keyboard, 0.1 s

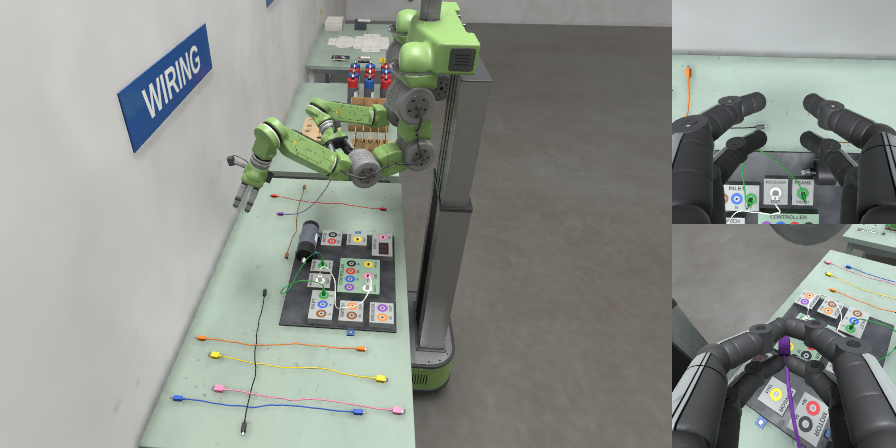R 39 794 1422, 41 47 -78, -89 0 -46, 0, tips 18 -3 145, 18 6 146, -18 8 147, -18 -8 146. L -281 802 1208, -41 91 3, 8 1 100, 29, tips 18 23 147, 18 -23 147, -18 -23 147, -18 23 147. Base. Camera 1925, 0 59 81, 100 0 0

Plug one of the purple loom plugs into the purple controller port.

R> a20 r21 s2 k2 l1
